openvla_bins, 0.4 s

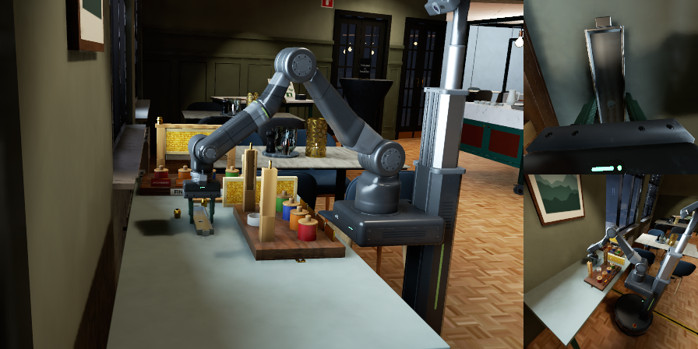R -187 138 1605, -4 98 21, -97 1 -23, 50. Base. Camera 503, 4 -98 -22

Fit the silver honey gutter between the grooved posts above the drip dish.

131 93 119 128 128 128 92 128 128 128
